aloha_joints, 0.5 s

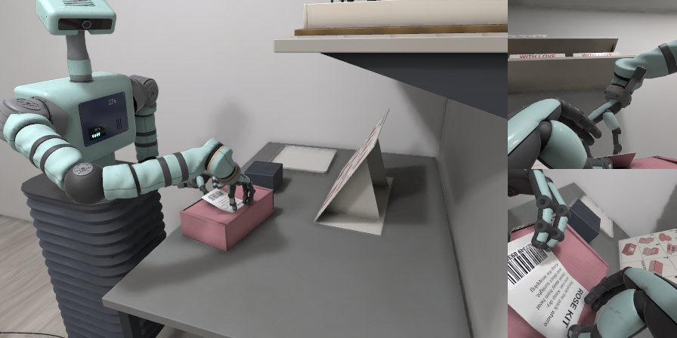R joints 70 32 -57 76 103 -69 -6, 543 -4 93, 0 1 -100, 28 96 1, 31, tips 16 18 104, 18 61 105, 4 62 105. L joints -4 3 -26 113 12 -1 19, 441 17 112, 68 -67 -31, -57 -20 -80, 25, tips 11 -19 104, 18 -56 105, 3 -57 105. Torso joints 278. Base. Camera 951 -812 578, -38 84 -39, 92 40 -3
[-0.066, 0.051, -0.456, 1.975, 0.213, -0.015, 0.335, 0.31, 0.011, -0.019, 0.104, 0.018, -0.056, 0.105, 0.003, -0.057, 0.105, 1.214, 0.555, -0.988, 1.329, 1.802, -1.212, -0.098, 0.38, 0.016, 0.018, 0.104, 0.018, 0.061, 0.105, 0.004, 0.062, 0.105, 0.278, 0.000, 0.000, 0.000]

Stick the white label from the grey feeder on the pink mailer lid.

[-0.081, 0.017, -0.436, 2.029, 0.250, -0.178, 0.376, 0.30, 0.016, -0.020, 0.105, 0.017, -0.056, 0.105, 0.003, -0.057, 0.105, 1.208, 0.577, -1.005, 1.390, 1.744, -1.189, -0.007, 0.39, 0.008, 0.018, 0.104, 0.017, 0.061, 0.105, 0.004, 0.063, 0.106, 0.277, 0.000, 0.000, 0.000]
